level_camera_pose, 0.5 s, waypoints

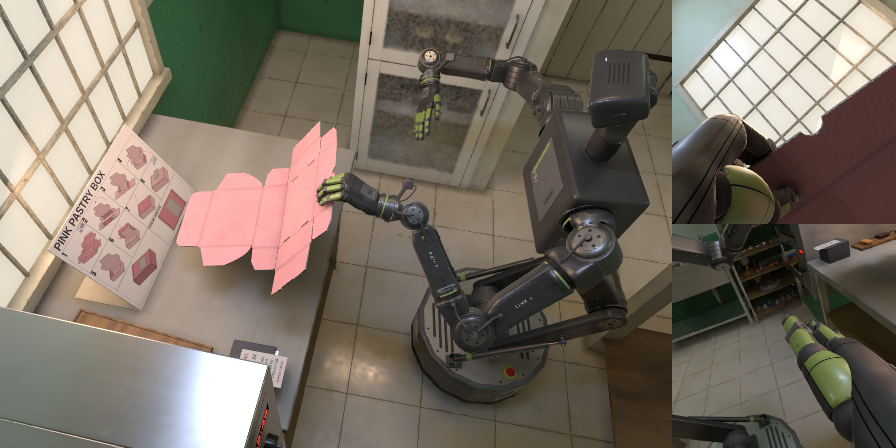R 402 1138 1170, 59 58 -56, -66 -5 -75, 30, tips 56 104 74, 27 144 97, 4 153 102, -18 145 97, -40 124 85. L 15 966 747, -83 54 16, 49 83 -27, 0, tips 15 -42 124, 20 -55 125, 4 -54 125, -12 -51 121, -28 -52 108. Base. Camera 2075, 4 83 56, 100 -4 0
R600785542559558444434495425030t500500500i500500500m500500500r500500500l500500500 L504742437417554516549583473000t500500500i500500500m500500500r500500500l500500500 B500500500

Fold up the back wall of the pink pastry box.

R601785543559558444434495425029i500499501l500501499 L504741437417553516548583473000t503479491i500520490m500501500r501503498l501500500 B543536407
